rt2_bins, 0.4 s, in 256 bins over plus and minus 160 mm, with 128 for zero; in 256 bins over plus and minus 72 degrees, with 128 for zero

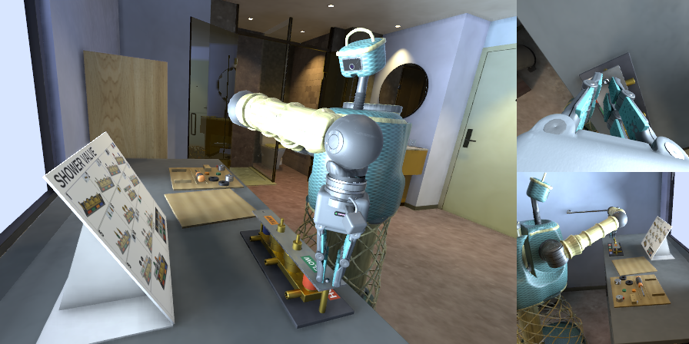R 789 253 90, -1 0 -100, 33 -94 -1, 15. Base. Camera 1201 390 364, -76 -60 -25, -63 77 9

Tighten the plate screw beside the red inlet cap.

0 129 126 128 128 128 146 221 128 128 128
